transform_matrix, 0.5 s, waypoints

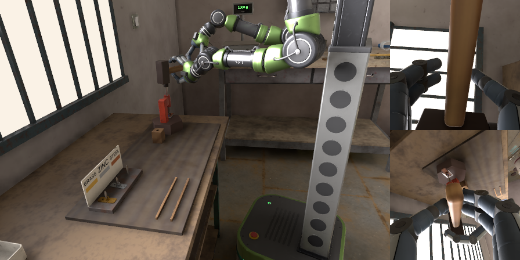R 513 18 1067, 1 63 -78, -99 14 10, 13, tips 0 -15 143, 12 15 146, -12 16 146. L 552 125 1065, 95 -30 6, 7 2 -100, 38, tips 0 28 145, 12 -26 146, -12 -27 146. Base. Camera -143 1094 1300, 48 -77 -42, -86 -51 -6
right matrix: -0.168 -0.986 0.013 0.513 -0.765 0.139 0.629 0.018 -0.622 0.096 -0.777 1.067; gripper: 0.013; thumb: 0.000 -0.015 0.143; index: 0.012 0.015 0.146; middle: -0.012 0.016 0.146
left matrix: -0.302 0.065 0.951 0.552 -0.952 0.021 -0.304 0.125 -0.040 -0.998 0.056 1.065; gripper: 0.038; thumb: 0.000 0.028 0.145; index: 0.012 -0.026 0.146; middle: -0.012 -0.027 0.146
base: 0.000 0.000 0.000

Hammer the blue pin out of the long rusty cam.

right matrix: -0.164 -0.986 0.013 0.513 -0.765 0.135 0.630 0.018 -0.623 0.094 -0.776 1.068; gripper: 0.000; thumb: 0.000 0.012 0.129; index: 0.012 -0.009 0.135; middle: -0.012 -0.008 0.135
left matrix: -0.376 0.018 0.926 0.574 -0.922 0.087 -0.376 0.086 -0.088 -0.996 -0.016 1.085; index: 0.012 -0.027 0.146
